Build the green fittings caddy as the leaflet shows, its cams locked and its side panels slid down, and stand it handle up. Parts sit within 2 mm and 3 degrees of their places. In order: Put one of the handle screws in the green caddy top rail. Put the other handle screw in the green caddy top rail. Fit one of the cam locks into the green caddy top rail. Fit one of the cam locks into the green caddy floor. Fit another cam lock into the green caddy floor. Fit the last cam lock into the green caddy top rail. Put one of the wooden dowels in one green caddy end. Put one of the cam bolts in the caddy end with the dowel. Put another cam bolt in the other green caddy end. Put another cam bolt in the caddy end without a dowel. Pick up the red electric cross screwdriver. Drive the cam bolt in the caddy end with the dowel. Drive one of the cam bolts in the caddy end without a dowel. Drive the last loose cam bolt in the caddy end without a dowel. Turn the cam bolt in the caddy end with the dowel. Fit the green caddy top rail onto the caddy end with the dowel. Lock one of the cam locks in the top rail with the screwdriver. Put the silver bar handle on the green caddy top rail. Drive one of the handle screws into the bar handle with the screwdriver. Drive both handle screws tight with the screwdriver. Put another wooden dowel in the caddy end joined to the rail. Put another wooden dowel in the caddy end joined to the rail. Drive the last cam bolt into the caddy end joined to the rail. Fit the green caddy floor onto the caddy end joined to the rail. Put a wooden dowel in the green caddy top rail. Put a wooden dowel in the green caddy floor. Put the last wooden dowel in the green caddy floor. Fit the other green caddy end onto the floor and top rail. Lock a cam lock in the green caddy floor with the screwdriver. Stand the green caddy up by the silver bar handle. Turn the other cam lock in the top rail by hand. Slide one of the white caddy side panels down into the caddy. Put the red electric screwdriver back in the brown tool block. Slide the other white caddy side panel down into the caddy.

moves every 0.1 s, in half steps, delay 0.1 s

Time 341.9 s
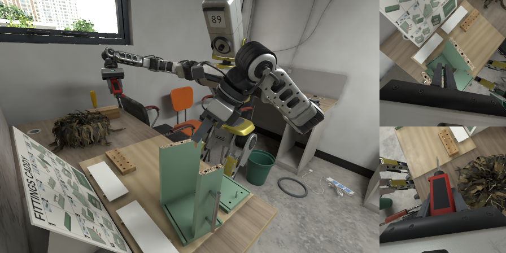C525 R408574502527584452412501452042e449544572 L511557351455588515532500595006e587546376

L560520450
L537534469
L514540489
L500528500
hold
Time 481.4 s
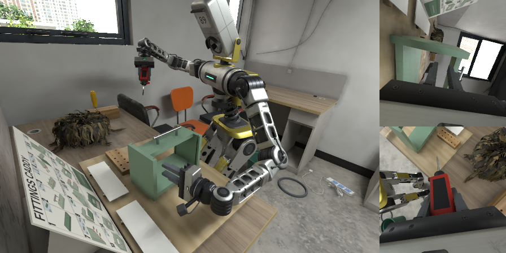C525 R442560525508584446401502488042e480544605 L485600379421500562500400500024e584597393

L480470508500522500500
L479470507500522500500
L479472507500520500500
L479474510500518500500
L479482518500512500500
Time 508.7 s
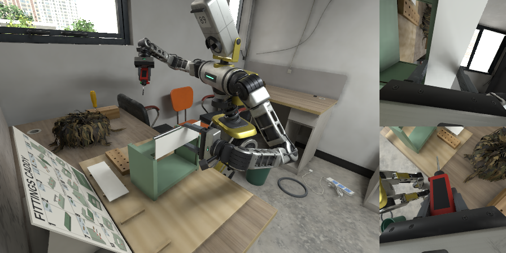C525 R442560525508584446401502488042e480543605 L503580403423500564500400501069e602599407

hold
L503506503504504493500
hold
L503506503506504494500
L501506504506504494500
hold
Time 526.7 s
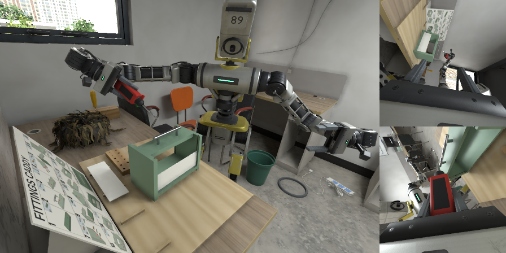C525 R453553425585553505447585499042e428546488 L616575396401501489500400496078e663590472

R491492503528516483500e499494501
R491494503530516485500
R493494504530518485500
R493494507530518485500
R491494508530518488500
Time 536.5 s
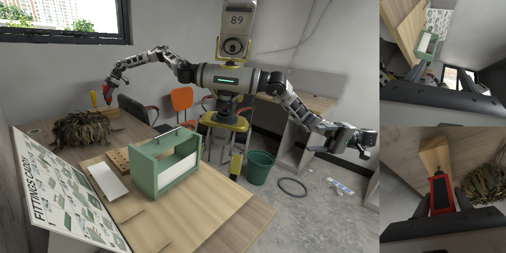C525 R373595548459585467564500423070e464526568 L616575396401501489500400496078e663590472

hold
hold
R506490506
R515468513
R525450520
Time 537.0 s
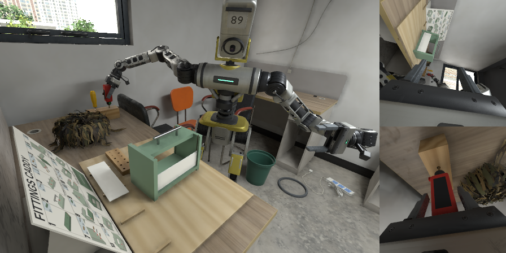C525 R373594548459585467564501423070e465526568 L616575396401501489500400496078e663590472

R529442522e537478512
R527432522
R522420520
R518422516
R513436504500498500500e521512513
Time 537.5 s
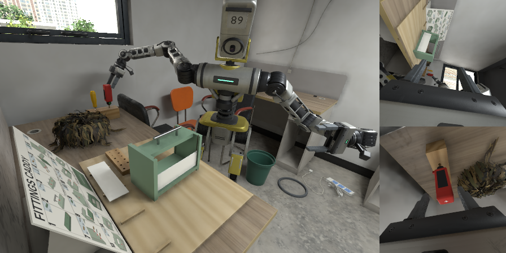C525 R380577554459585467563501423070e474518570 L616575396401501489500400496078e663590472

R508448503e514558526
R507454510e507548518
R507450510e503516506
R511426506e501494499
R516412502500496500516e499478493
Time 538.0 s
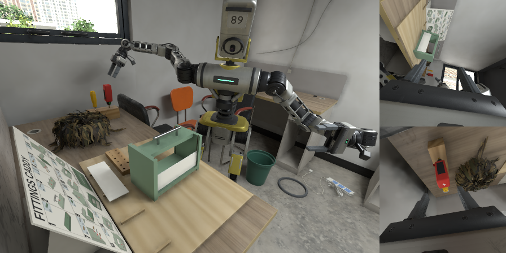C525 R383562556459585467564501423070e477524573 L616575396401501489500400496078e663590472

R520434475506482500500e496484493
R522470448508470500500e489512500
R521502432510464499500e480532503
R519518428510464499500e477544503
R519524425511464500500e475542500
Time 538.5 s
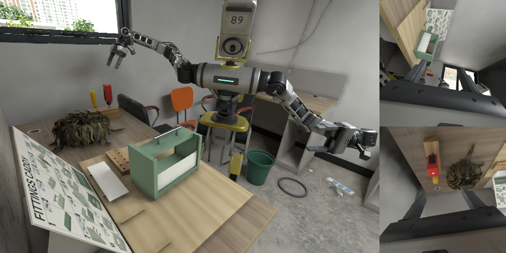C525 R388549547466587464577505437086e475524572 L616575396401501489500400496078e663590472

R521526424511464500500e480528497
R524530418511464500500
R524532413511464500500
R524536407511464500500
R525540403511466500500
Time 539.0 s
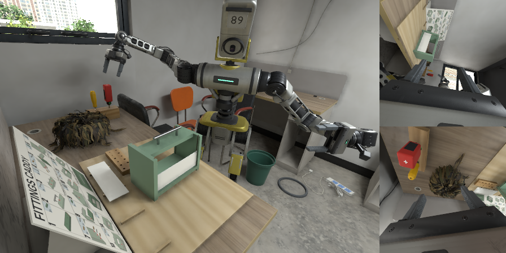C525 R394556526477591465594510467086e469531571 L616575396401501489500400496078e663590472

R527542401511468500500e459504478
R525540403511470500500
R522540403511472500500
R524542401510472499500
R524542401508472500500
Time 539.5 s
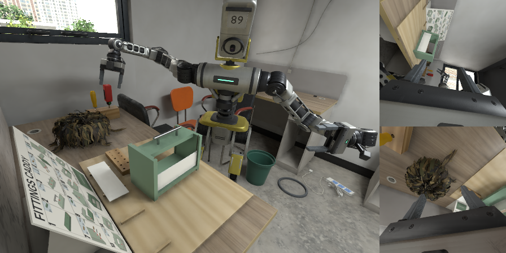C525 R401567499487595470599513497086e458530565 L616575396401501489500400496078e663590472

R524542404510472502500
R524542404510474502500
R525542403511474500500
R525542403511476500500
R522544403508476500500
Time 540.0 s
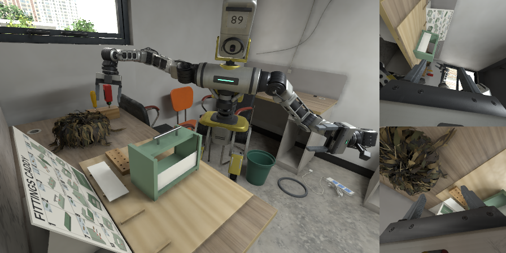C525 R407579473494597477596512524086e442531550 L616575396401501489500400496078e663590472

R521544404508478500500
R521542404508480500500
R524544404508480500500
R524544404508480500500
R522544405508482500500
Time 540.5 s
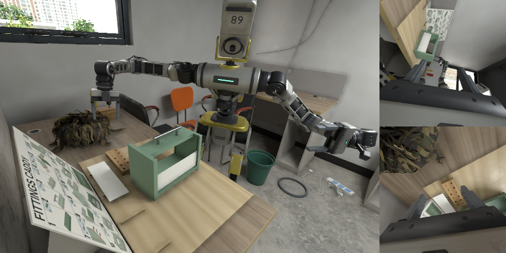C525 R413591446498599485589508544086e429542525 L616575396401501489500400496078e663590472

R521544404507484501500
R522546403507484501500
R522546403508484500500e511532388
R522546405510486502500
R521544407507486501500
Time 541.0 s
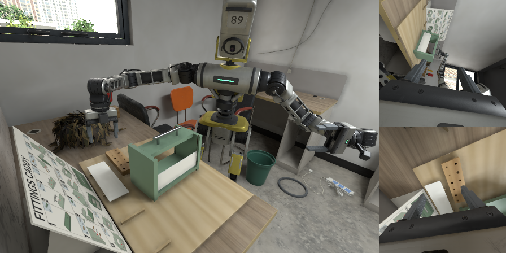C525 R419603420500600494581503558086e428555495 L616575396401501489500400496078e663590472

R519548411507486501500
R516554422507488501500
R509554452503492500500
R502548484
R497530500499500501500
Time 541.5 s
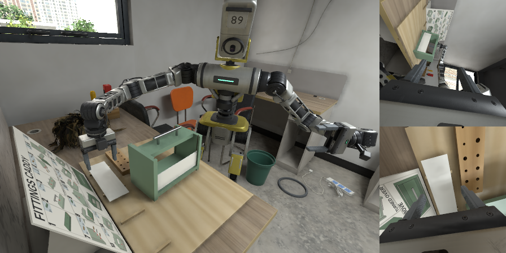C525 R425617399501600501574499567086e437561470 L616575396401501489500400496078e663590472

R497512500
hold
hold
hold
hold
hold
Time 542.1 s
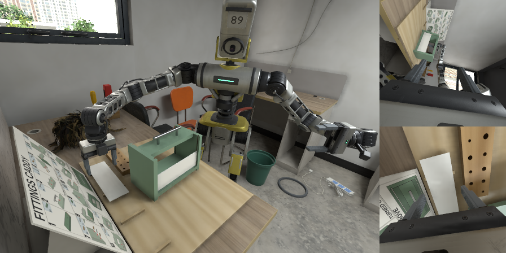C525 R424621399500600500574500567086e438562470 L616575396401501489500400496078e663590472

R499520501
R497538503
R497542503
R499534501
R500520500
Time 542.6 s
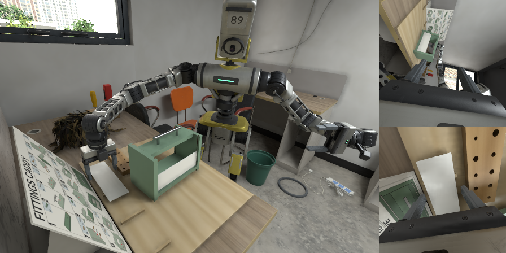C525 R424628399500600500574500567086e439565469 L616575396401501489500400496078e663590472

hold
R500500500
R500500500500500500460
R500500500500500500460
R500500500500500500460
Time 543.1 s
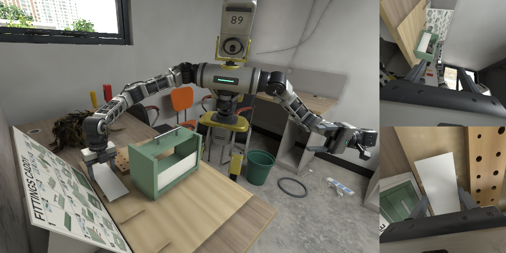C525 R424630399500600500574500567069e439566469 L616575396401501489500400496078e663590472

R500500500500500500490
R500500500500500500490
R500500500500500500490
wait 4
R500474500
R499446501
R494422506
R487414513
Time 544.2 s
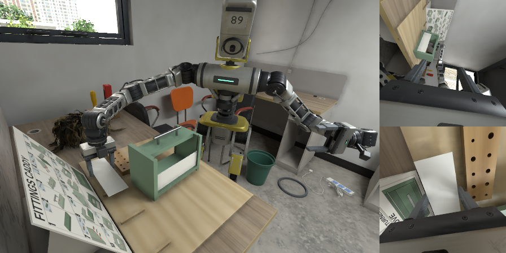C525 R423622400500600500574500567069e438563470 L616575396401501489500400496078e663590472

R480404517
R476398521
R477398528499498499500
R480400534494496500500
R487404541489492500500
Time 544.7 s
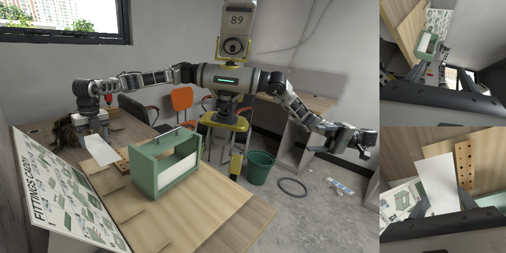C525 R418595406500600499573501568069e433553475 L616575396401501489500400496078e663590472

R492406549486490500500
R498412558483486500500
R502416562479484498500
R506418561476480498500
R514422557473478498500
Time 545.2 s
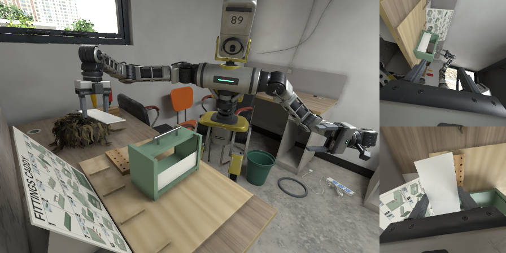C525 R417571420501598482565513575069e427546493 L616575396401501489500400496078e663590472

R522434545472478500500
R526446536470478498500
R529458524470478498500
R532468516470478498500
R534474512470478498500
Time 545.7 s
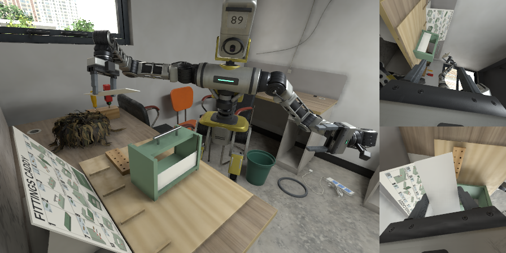C525 R423556431507590457548535581069e427543514 L616575396401501489500400496078e663590472

R534476509470476498500
R534480506470476498500
R533484502470478498500
R533486499469478500500
R533488496469478500500
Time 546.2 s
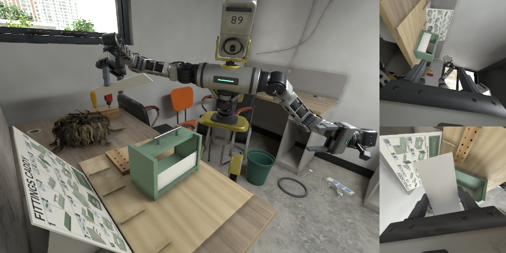C525 R433550432519575436531557576069e431539531 L616575396401501489500400496078e663590472

R533492493470478498500
R533494490470478498500
R533496490469478500500
R534498489470478501500
R534502486470478501500
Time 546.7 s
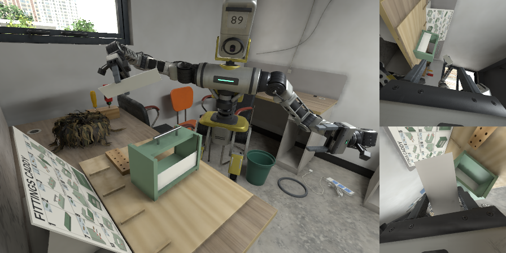C525 R442548430534554423517577562069e435537540 L616575396401501489500400496078e663590472

R534506483470478498500
R536512479470476498500
R538516474470476501500
R540524469470478501500
R543530467469478500500
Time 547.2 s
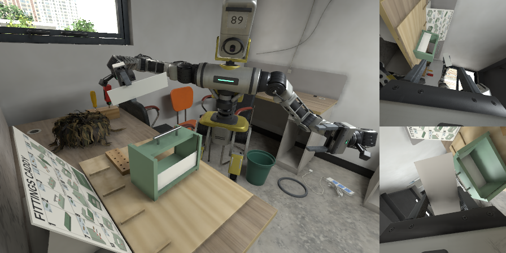C525 R452551424551532421506591541069e435539540 L616575396401501489500400496078e663590472

R546536461469478500500
R549540458470478501500
R549544455470478501500
R549546455470478501500
R546550458472480500500
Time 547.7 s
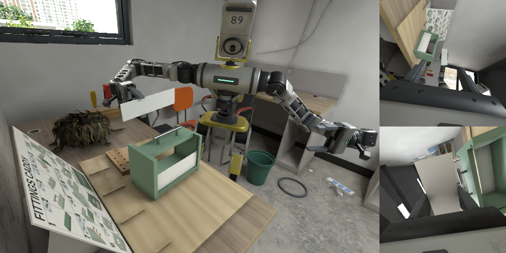C525 R464562413568510427501599514069e429543526 L616575396401501489500400496078e663590472

R540552464475482500500
R524552479484490501500
R507546493e497508475
R501526501499500501500e499498490
Re500500497
